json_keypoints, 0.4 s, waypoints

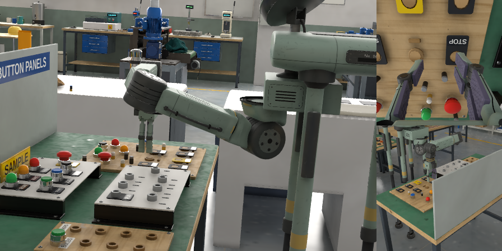R 591 -225 65, 0 0 -100, -1 100 0, 54. Base. Camera 253 1642 532, 11 -97 -20, -99 -12 6
{"arm": {"points": [591.5, -224.8, 184.8, 591.7, -261.6, 64.8, 591.1, -187.6, 64.9]}, "base": [0.0, 0.0, 0.000]}

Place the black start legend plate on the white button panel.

{"arm": {"points": [592.8, -362.9, 168.8, 593.5, -400.5, 49.0, 593.0, -326.5, 48.6]}}
